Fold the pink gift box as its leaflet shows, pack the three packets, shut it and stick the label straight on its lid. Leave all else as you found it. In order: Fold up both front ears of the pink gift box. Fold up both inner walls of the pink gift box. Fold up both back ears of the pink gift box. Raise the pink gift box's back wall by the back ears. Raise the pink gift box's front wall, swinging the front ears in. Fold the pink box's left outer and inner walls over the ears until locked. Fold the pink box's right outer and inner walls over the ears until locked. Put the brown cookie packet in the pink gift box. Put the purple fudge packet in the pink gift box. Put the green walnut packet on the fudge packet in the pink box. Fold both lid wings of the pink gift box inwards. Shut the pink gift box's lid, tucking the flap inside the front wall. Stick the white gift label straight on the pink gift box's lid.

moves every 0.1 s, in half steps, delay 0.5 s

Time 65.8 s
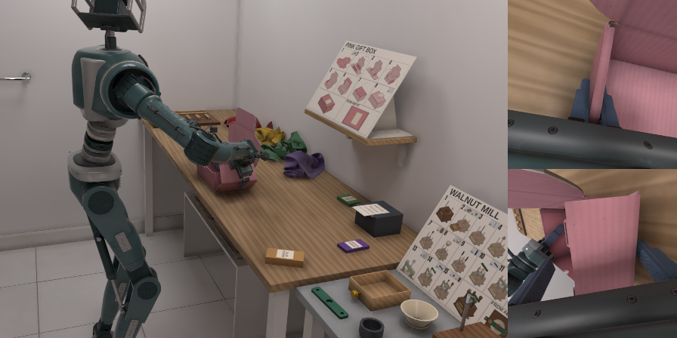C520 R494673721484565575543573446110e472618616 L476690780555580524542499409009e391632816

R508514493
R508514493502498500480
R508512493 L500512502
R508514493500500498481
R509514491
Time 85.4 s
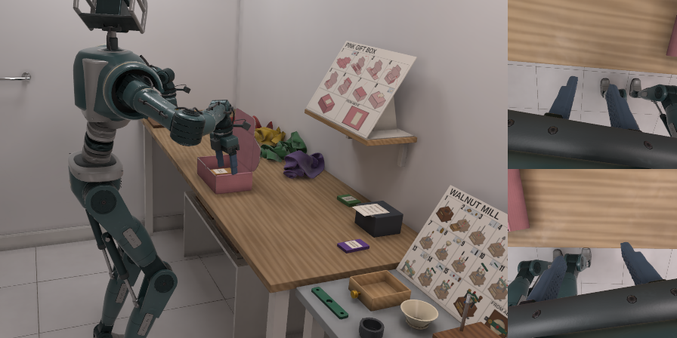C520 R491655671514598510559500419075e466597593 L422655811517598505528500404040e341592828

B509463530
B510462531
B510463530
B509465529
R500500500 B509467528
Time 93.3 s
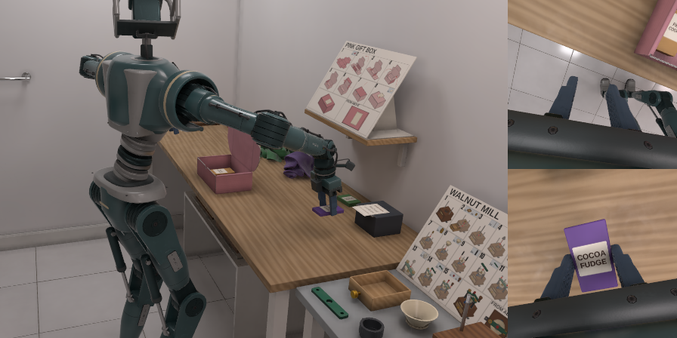C520 R569672639519598509544499410051e520591577 L426655785515598509553500415040e343592779

R422494565502502502500e526530542
R422492565e527534550
R422492567e530536562
R422494567e530542570
R422492565e525548578
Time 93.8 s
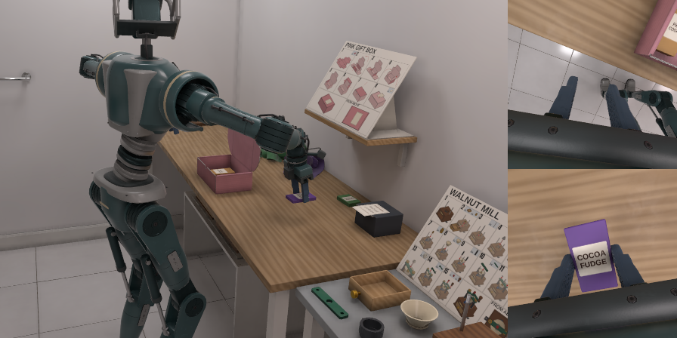C520 R548670657519598509544499410051e524597583 L426655785515598509553500415040e343592779

R422492565e521550585
R422492565e516550593
R422492567e512546603
R420494565
R426494568
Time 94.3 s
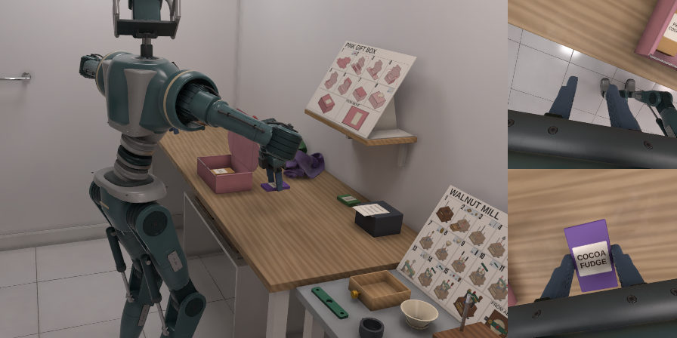C520 R528668675519598509543500410051e532608599 L426655785515598509553500415040e343592779

R439500578
R454506589500502502500
R462512596
R466512596e472510602
R466512596e468504596
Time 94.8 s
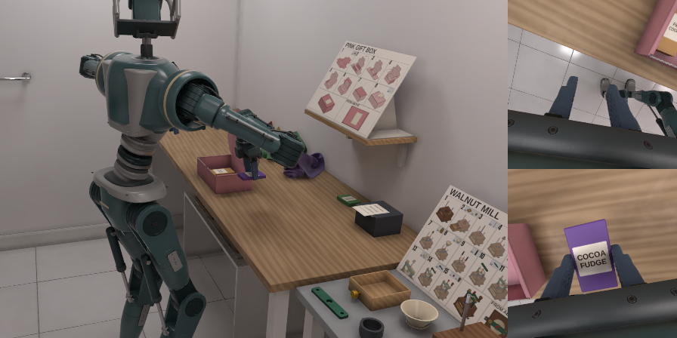C520 R505666694519598509543500410051e534620626 L426655785515598509553500415040e343592779

R466512596500500500500e462502592
R466512596500502500500
R468516590
R478542565
R492570536
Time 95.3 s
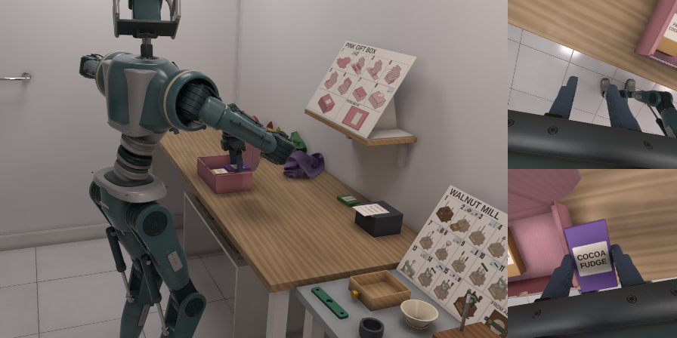C520 R496668717519598509542500409051e527625654 L426655785515598509553500415040e343592779

R501592514502500500500
R506596506e485528491
R504570502
R502534500
R500516498
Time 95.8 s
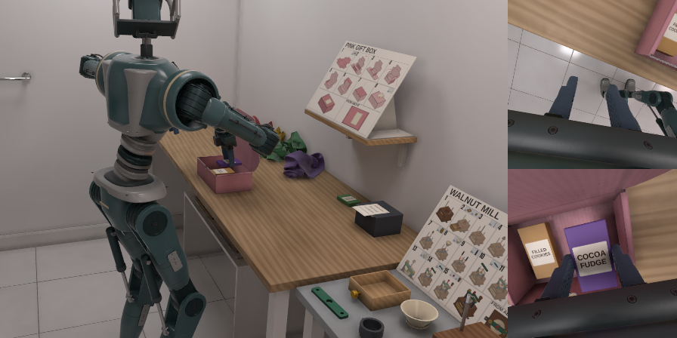C520 R488676738519598508541499409051e516628670 L425655785515598509553500415040e343592779

R500516498500500500510
hold
hold
R502500500
hold
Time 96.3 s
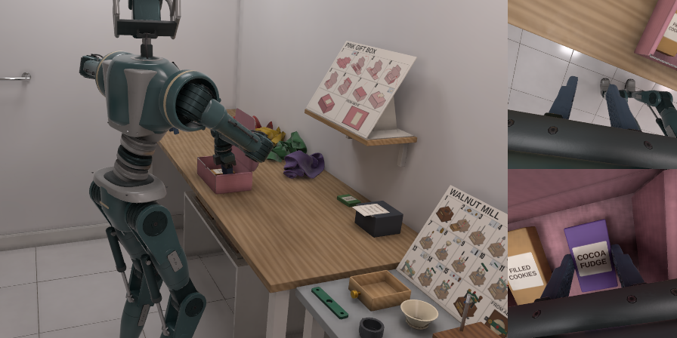C520 R489693739519598508541500409051e513633669 L426655785515598509553500415040e343592779

hold
hold
R498464498
R498428498
R496406500
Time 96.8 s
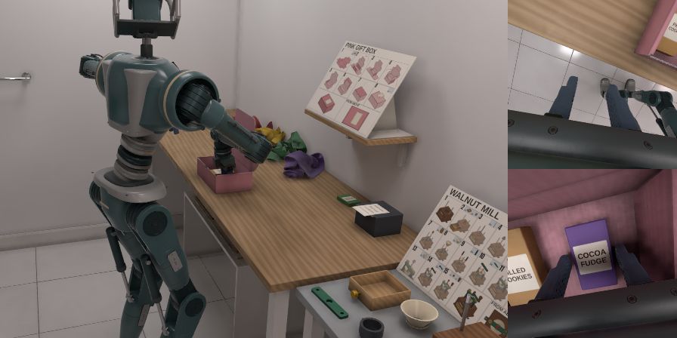C520 R489695739519598508541500409061e513633669 L426655785515598509553500415040e343592779

R496406492500500498508
R504424468502500494500e529472490
R516450443507498486515
R527472419509498481500
R532484408509498479512
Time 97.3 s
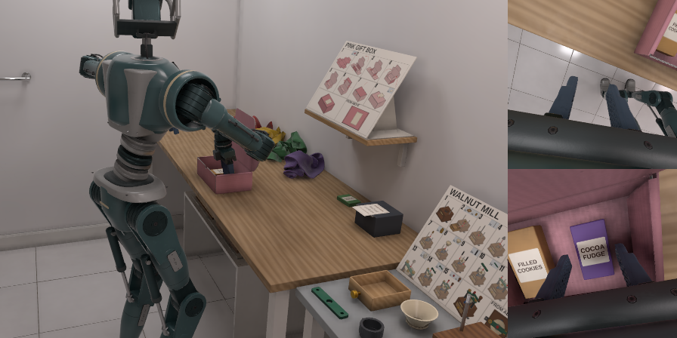C520 R489682739519598509541500409061e515629669 L426655785515598509553500415040e343592779

R534490404509498477500
R532490404509498477512e535490424
R532488402509500477500e533486422
R536488406511500477506e527484419
R548494429509498481500e525478419
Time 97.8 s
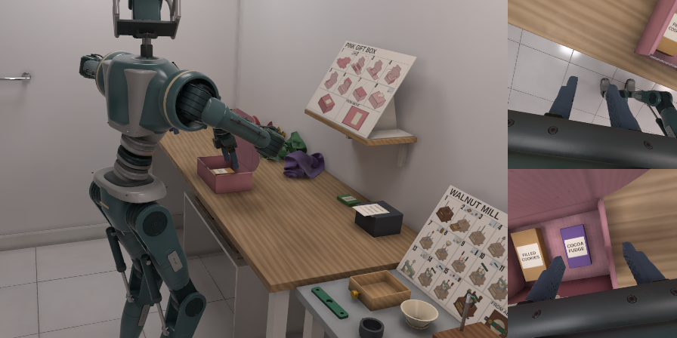C520 R493669723531594515542501409088e524626659 L426655785515598509553500415040e343592779

R565498456505498486500
R585504485
R598510504
R603512514
R603510516500498500500e509464456
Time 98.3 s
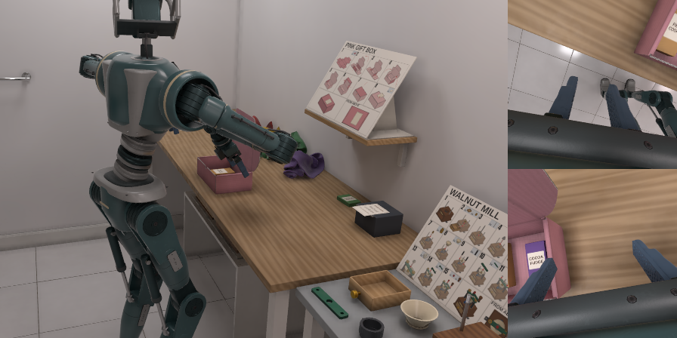C520 R503666699549584525544501410104e533622637 L425655785515598509553500415040e343592779

R601510514e506468464
R601510512e504476472
R601510514e503482482
R603510514e503484488
R601510514500498498500e502488496
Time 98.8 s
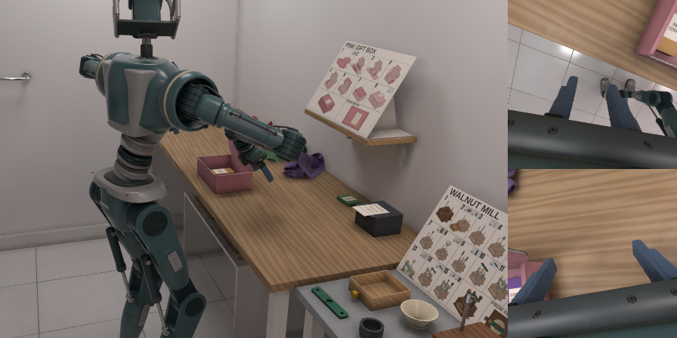C520 R527668699551582526545500411104e536613621 L426655785515598509553500415040e343592779

R601510514e504490504
R603510514
R601512514
R601510514
R601510514502498500500
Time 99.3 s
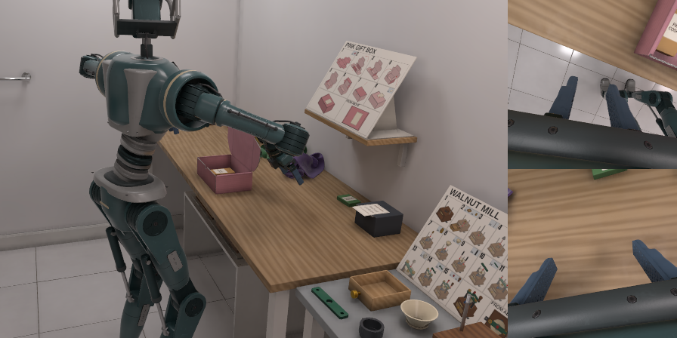C520 R554671703551582526545500411104e537608617 L426655785515598509553500415040e343592779

R601510514
R595510514
R558506510
R520502503
hold
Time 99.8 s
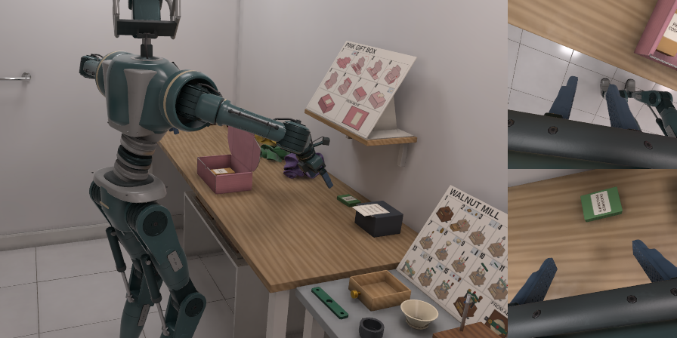C520 R582674706551582527546500411104e538607622 L426655785515598509553500415040e343592779

R498500500
hold
hold
hold
R498502500
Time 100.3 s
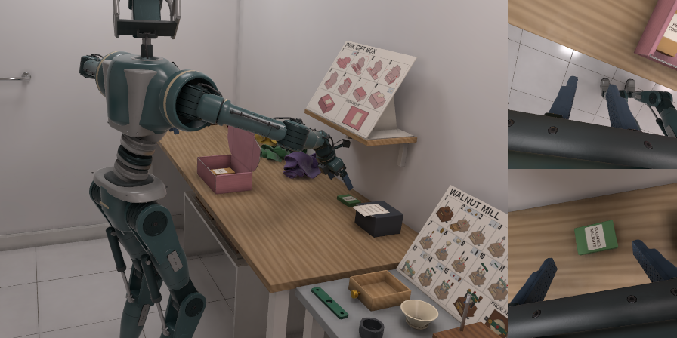C520 R595675708551582527547501412104e538608628 L425655785515598509553500415040e343592779

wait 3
R521530509e498508530
R541558519
R547570521
R539566516
R527554510
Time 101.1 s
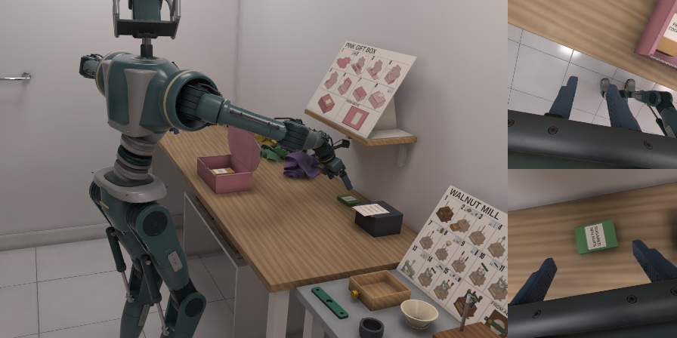C520 R595676708551582527547500411104e538608628 L426655785515598509553500415040e343592779

R516544507500500498497
R506526502
R502508500500500500497
R500500500
R500500500500500500497
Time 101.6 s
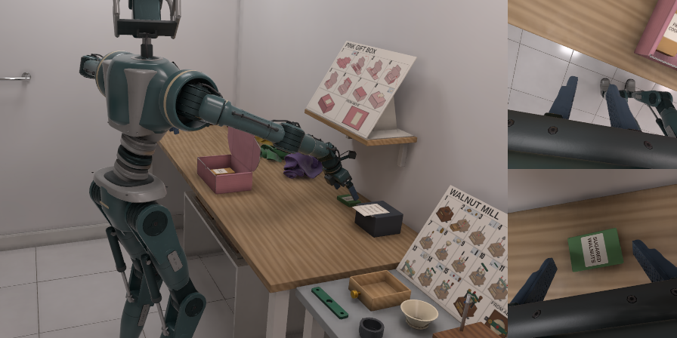C520 R604690711550582527547500412104e534616643 L426655785515598509553500415040e343592779

hold
R500500500500500500497
hold
R500500500500500500497
hold
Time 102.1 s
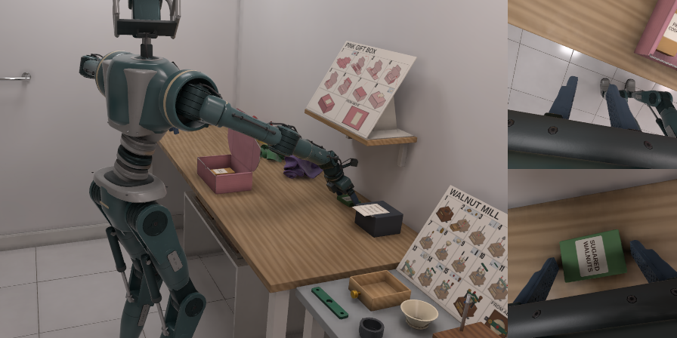C520 R605695712551582527547500412096e533618646 L426655785515598509553500415040e343592779

R500500500500500500497
hold
R500500500500500500497
hold
R500500500500500500497
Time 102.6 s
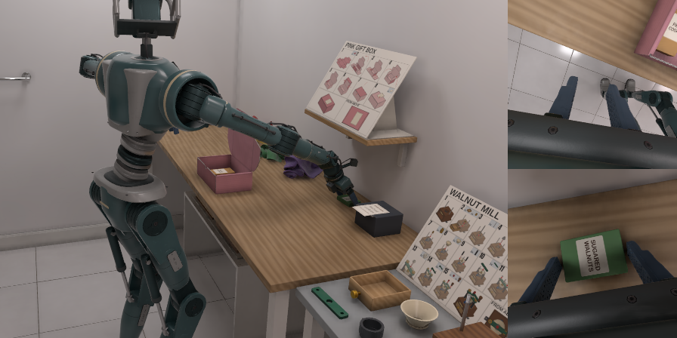C520 R605695712551582527547500412090e533618646 L426655785515598509553500415040e343592779

hold
R500500500500500500497
hold
hold
R500500500500500500497
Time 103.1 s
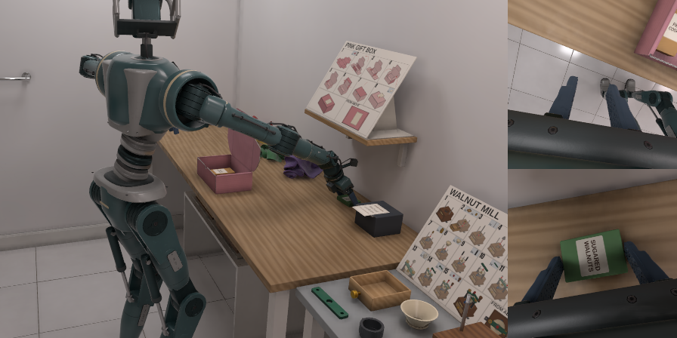C520 R605695712551582527547500412081e533618646 L426655785515598509553500415040e343592779

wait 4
R502498500
hold
hold
hold
R492472496
R483444491
R467424480e528454428
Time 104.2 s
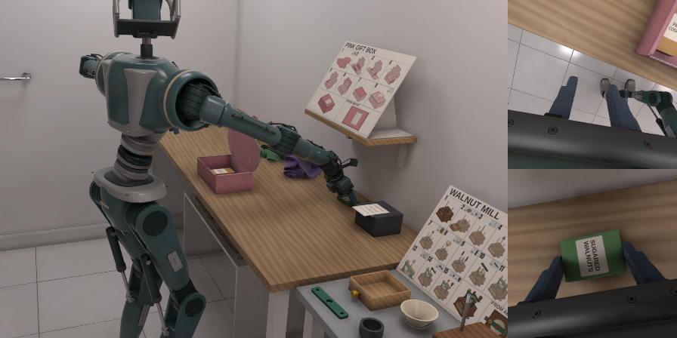C520 R605694712551582527547500412079e533618646 L426655785515598509553500415040e343592779

R449426475e523454421
R433438474e514464427
R419454479
R407472482
R401484486500502502500
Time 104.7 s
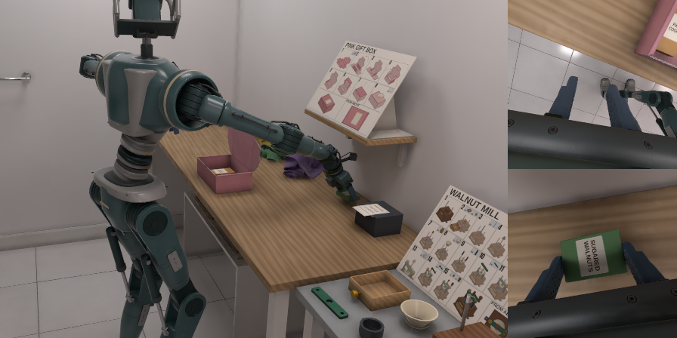C520 R602685710551582527547500412079e536612637 L426655785515598509553500415040e343592779

R399490488
R398492490
R399492488e497502486
R397492488e498500492
R399490488e498504498
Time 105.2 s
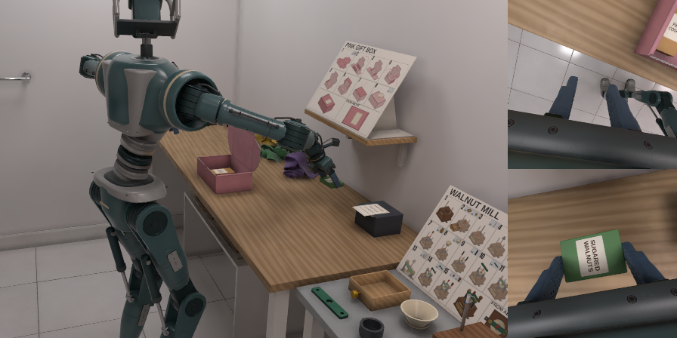C520 R577673705551582527546500411079e538607620 L426655785515598509553500415040e343592779

R399490488500502500500e498510506
R397492488e497514516
R399490488
R401490488
R399490488498502502500
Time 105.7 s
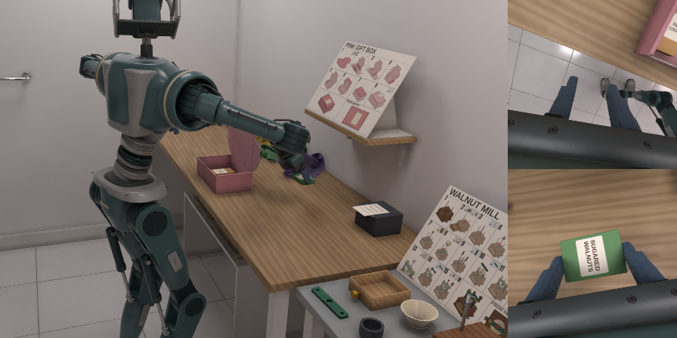C520 R551670702551582527546500411079e537607616 L426655785515598509553500415040e343592779

R399490488
R398490490e493532556
R398490490e488534563
R404492496e482540573
R428498532500502500500e475540587
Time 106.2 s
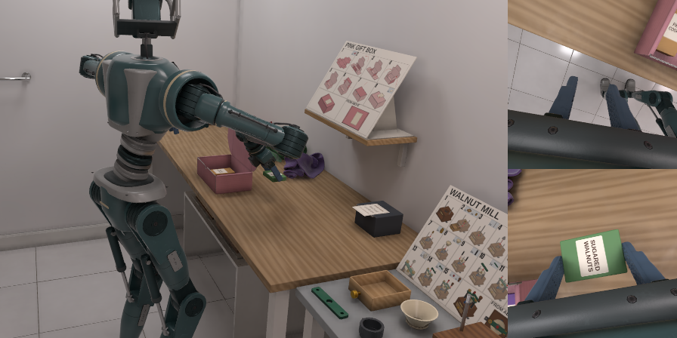C520 R526668699551582526545500410079e536613621 L426655785515598509553500415040e343592779

R454506571e470530596
R466510594500502500500e466520596
R470510598500502500500e462514592
R468510598e459510588
R468510598500502500500e457506582
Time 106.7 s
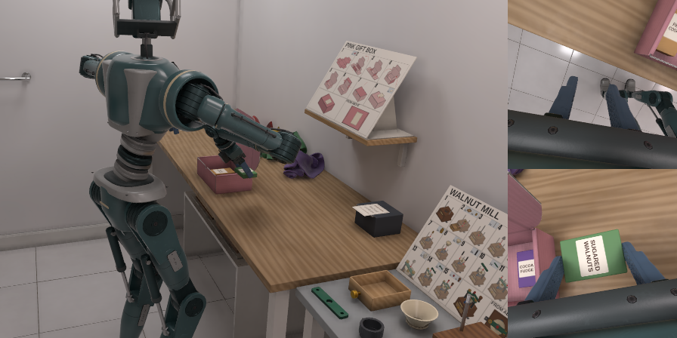C520 R501666702552582525544500410079e532622639 L425655785515598509553500415040e343592779

R468510598e451504577
R470512592e450502569
R477530575502502502500e457506549
R487552555
R498578530
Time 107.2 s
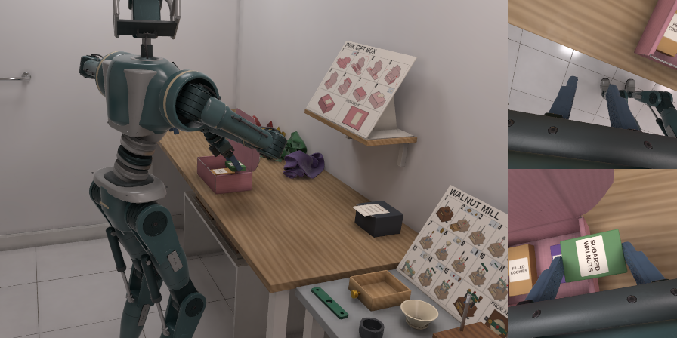C520 R493669725552582524542500409079e521626664 L426655785515598509553500415040e343592779

R505588512
R504568502
R502536500
R500520500
R500516498500500500510e500500500
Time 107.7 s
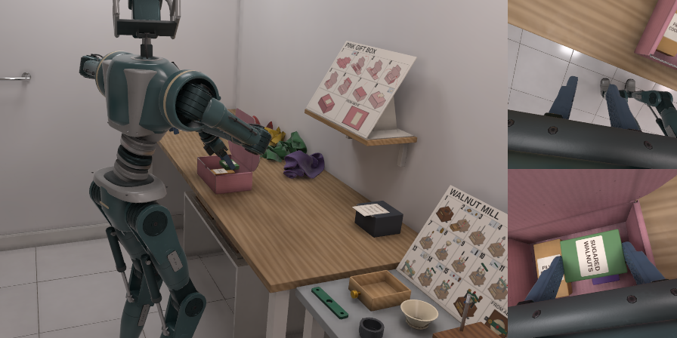C520 R489679742552582523540500408079e510629675 L426655785515598509553500415040e343592779

R500510498
hold
hold
hold
hold
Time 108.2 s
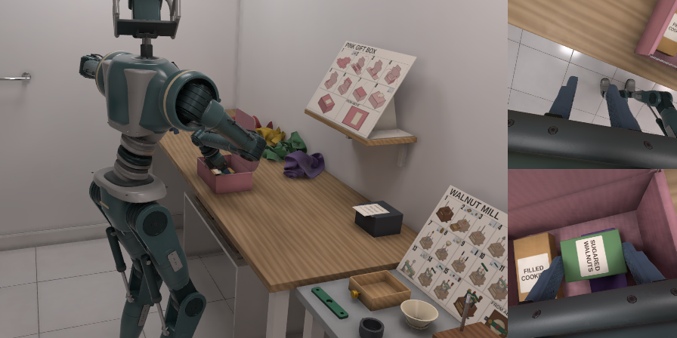C520 R489690742552582523541500409083e508633674 L426655785515598509553500415040e343592779

R500464500
R498428498
R494404498e519466513
R494408496e515464517
R496438500
R498478500
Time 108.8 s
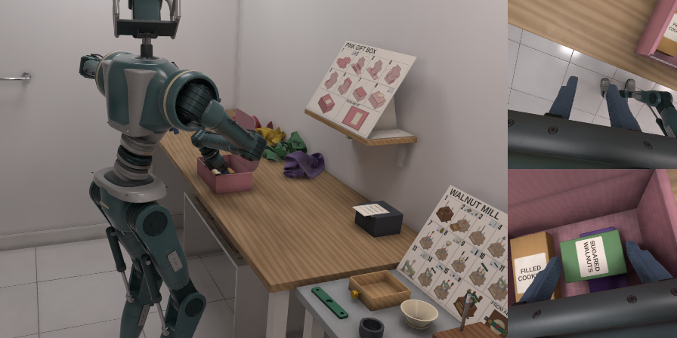C520 R489686742552582523540500409089e509632674 L426655785515598509553500415040e343592779

R500498500
hold
hold
B499503498
B497508494
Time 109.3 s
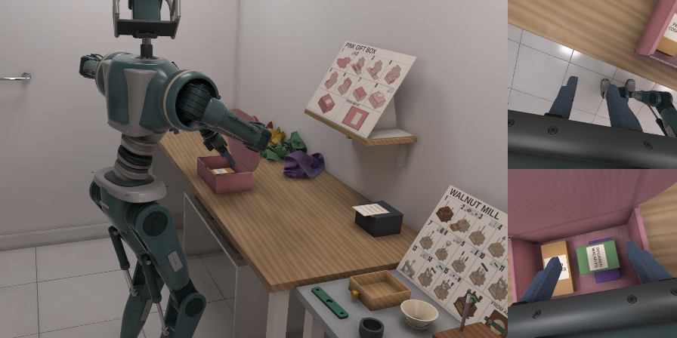C520 R488670742552582523540500409089e512626676 L426655785515598509553500415040e343592779

B494513490
B492518486
B490523482
B488527478
B487530475
B486533473
B485536472
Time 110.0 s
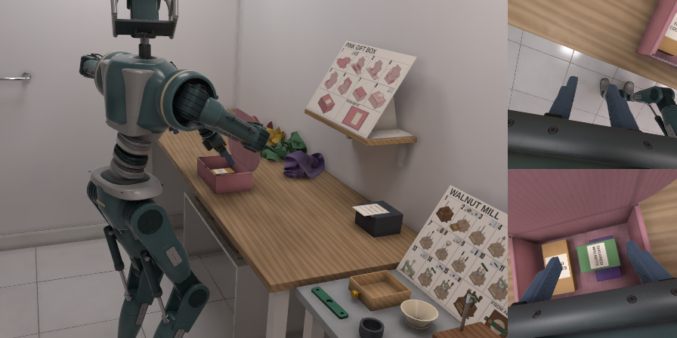C520 R485670742553582522538500407089e508626676 L424655787515598509550500414040e341592783

B484537471
B484538470
B484538469
B485537470
B485536471
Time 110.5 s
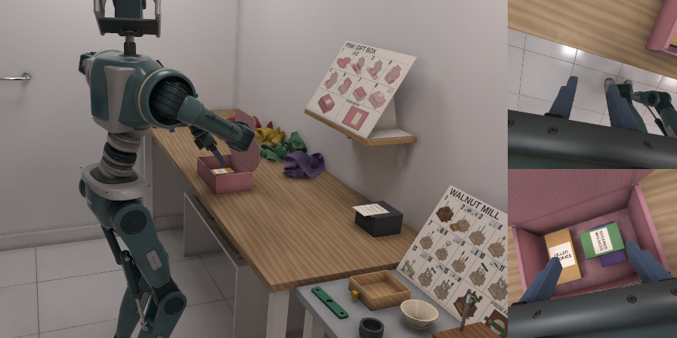C520 R477670743554582518530500405089e492626676 L420655793516598508543500410040e337592798

B486533474
B487530476
B489526479
B490522482
B492517486
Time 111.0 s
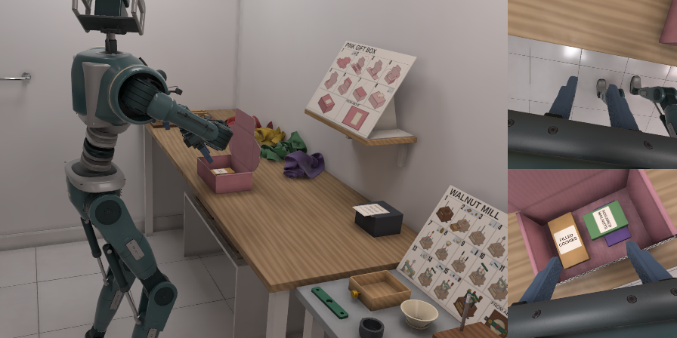C520 R465670746556582511519500402089e474626677 L414655802517598506532500405040e333592815

B495513490
B497507494
hold
hold
hold
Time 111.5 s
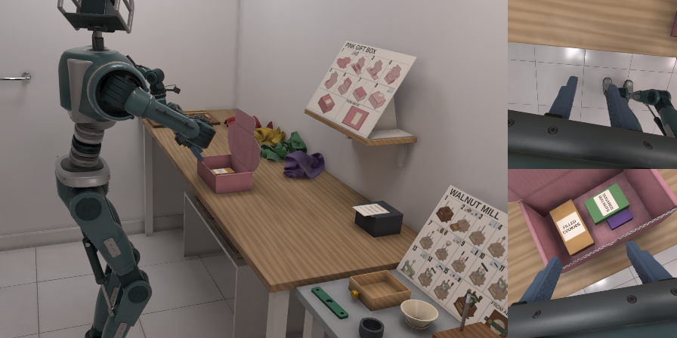C520 R459671748557582507512500401089e462626679 L412655808517598504525500403040e331592827

hold
R530490474500482500490 L528498498498516496500
R558480443500464500479 L556494495495530490497
R574476428500458500500 L573490492495536488500
R570476430500458500480e544450370 L570490494495536488500
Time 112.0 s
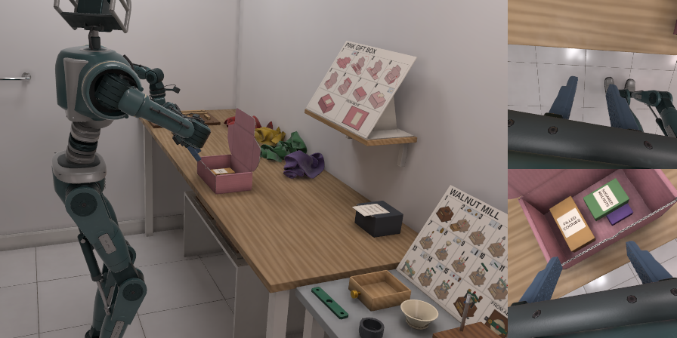C520 R457670749557582506510500401089e460626679 L411655809517598504524500403040e331592829

R568476432500456498500e532444366 L566492494495538488500
R568476432500456498487 L566494494495538488500
R568478432500458500500 L568492494495536488497
R570474430500458500488 L568492494495536486496
R568476430498456500500 L566492494495536486500
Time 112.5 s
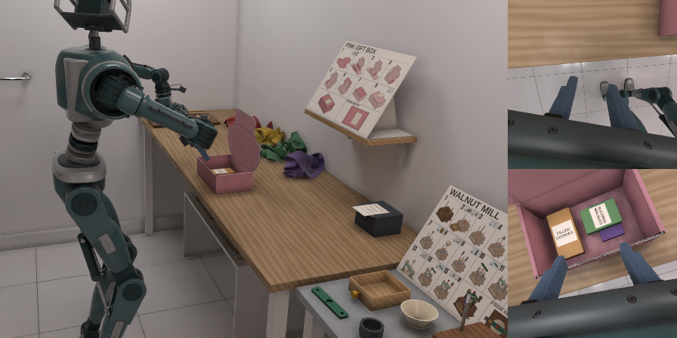C520 R469667738554582520533501406064e470618655 L423654808523597497503496400040e339596830

R568476430498456500489 L566492494495536488500
R568478432500456500500e469448416 L566492494495538488500
R566478438500456498500 L566492494495538488497
R558478469500448498500 L564492496497536488500
R548482505500440498500 L564492496497536488500
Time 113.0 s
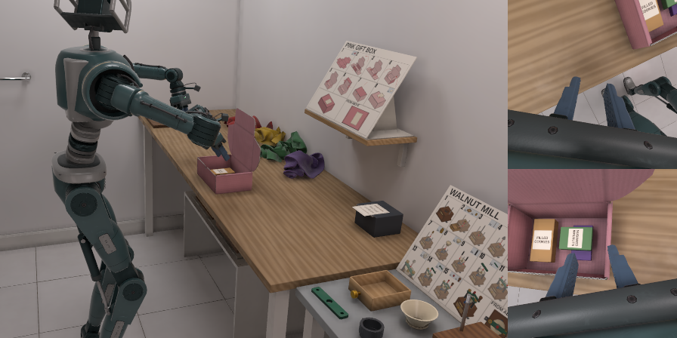C520 R487660719542582539567500426036e470605621 L440652807530594482469492405033e352603831

R543484525500436498500 L564492496495536488500
R541484525498436500500 L564494494495536488497
R539484522498434500500 L564492494495536488500e574500476
R541484523500434498500 L564492494497538488500
R541486521500436498500 L564492496497536488500
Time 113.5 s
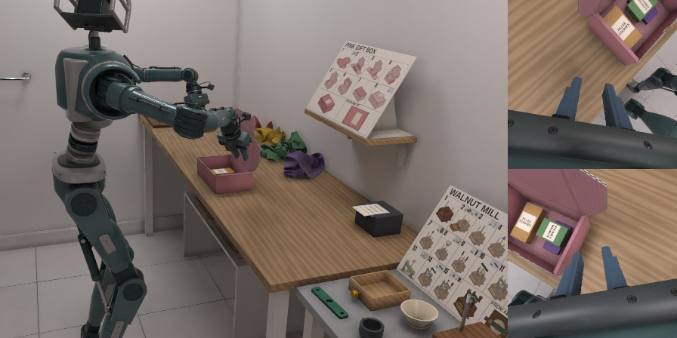C520 R503654706522582553592500461027e465596609 L457649805531589467438493422030e368608828

R539486516500440498500 L560492496497534488500
R523490509500462500500 L538494498496522492500
R508496502500486500500
L500500502
hold
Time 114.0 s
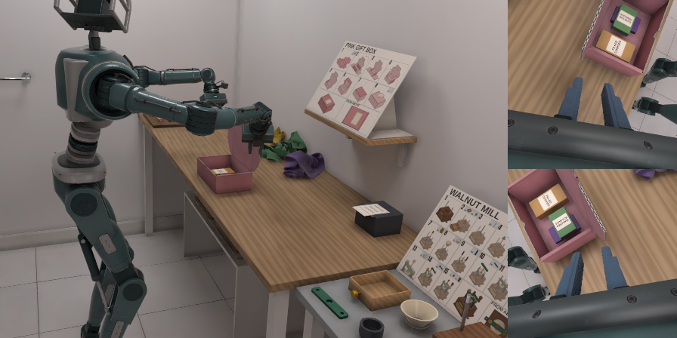C520 R515650712486582555597500524027e473598627 L476647803525583451413497451027e388608821

hold
R502502500
hold
hold
Re498510500
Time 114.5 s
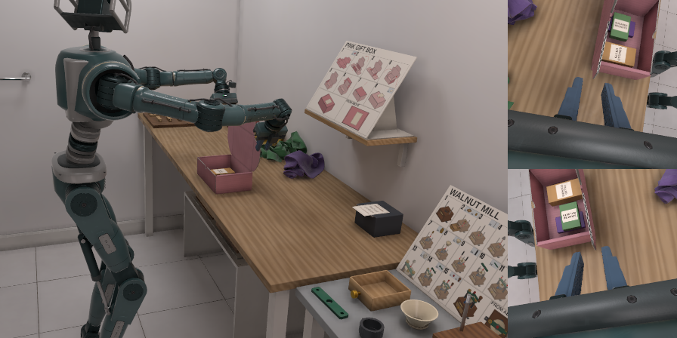C520 R518648714476582552591500541027e475598636 L481646803523582447409500460027e395608817

Re496522502
Re496526504
hold
hold
hold
R489530515 L503530476
